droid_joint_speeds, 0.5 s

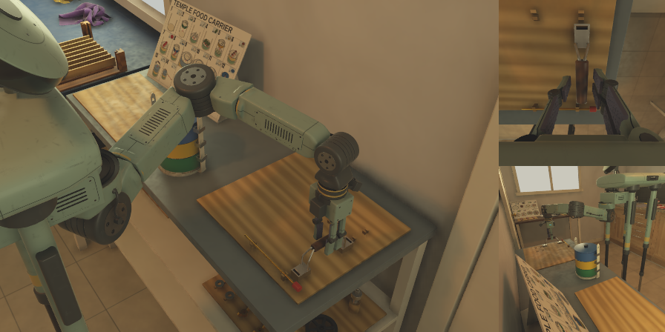R joints -27 106 91 105 75 85 -78, 662 -220 862, 0 -1 -100, 0 -100 1, 38. Torso joints 613. Base. Camera 36 -776 1742, 46 63 -63, 80 -59 0

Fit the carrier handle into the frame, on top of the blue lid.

[0.00, -0.01, 0.02, 0.01, 0.02, -0.02, -0.01, 0.90, 0.000, 0.000, 0.000, 0.000]
